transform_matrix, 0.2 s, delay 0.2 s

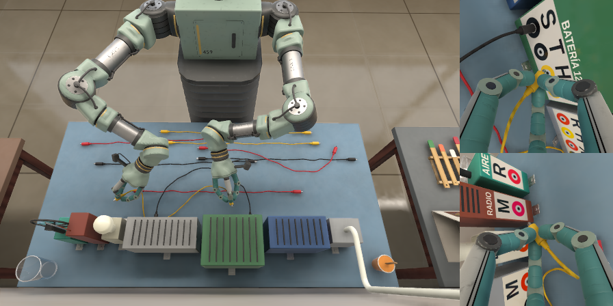R 588 -348 93, 46 -62 -63, -37 51 -78, 8, tips 0 -9 144, 12 4 145, -12 5 145. L 597 39 92, 75 22 -63, 60 17 78, 8, tips 0 10 145, 12 -4 146, -13 -4 145. Base. Camera 861 32 1007, -44 1 -90, 0 100 1
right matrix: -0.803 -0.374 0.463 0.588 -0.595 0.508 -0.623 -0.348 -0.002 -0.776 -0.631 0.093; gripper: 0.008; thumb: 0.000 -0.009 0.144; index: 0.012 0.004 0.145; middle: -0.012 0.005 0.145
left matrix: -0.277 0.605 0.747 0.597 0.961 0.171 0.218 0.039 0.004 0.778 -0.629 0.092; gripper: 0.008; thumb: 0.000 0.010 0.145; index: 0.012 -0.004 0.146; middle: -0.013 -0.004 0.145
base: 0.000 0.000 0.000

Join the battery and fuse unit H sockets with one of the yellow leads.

right matrix: -0.428 -0.567 0.704 0.593 -0.904 0.266 -0.335 -0.241 0.002 -0.779 -0.627 0.088; gripper: 0.000; thumb: 0.000 -0.006 0.142; index: 0.000 0.002 0.140; middle: 0.000 0.002 0.140
left matrix: -0.133 0.617 0.776 0.599 0.991 0.082 0.105 0.034 0.001 0.783 -0.622 0.088; gripper: 0.000; thumb: 0.000 0.007 0.143; index: 0.002 -0.001 0.141; middle: -0.002 -0.002 0.140
